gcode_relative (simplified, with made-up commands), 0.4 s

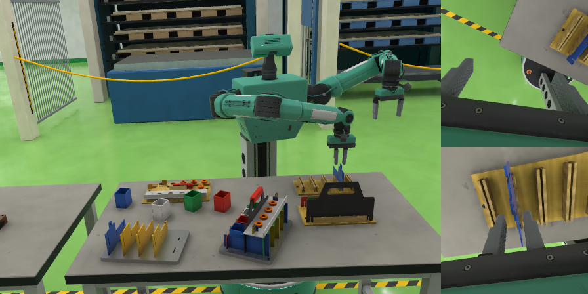R 406 199 132, 0 0 -100, -26 -97 0, 24. L 377 439 311, 0 0 -100, 0 -100 0, 110. Base. Camera 1841 -679 815, -91 21 -34, 25 97 -5

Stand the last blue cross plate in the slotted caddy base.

T1 G91 G1 X0.3 Y0.2 Z-31.9
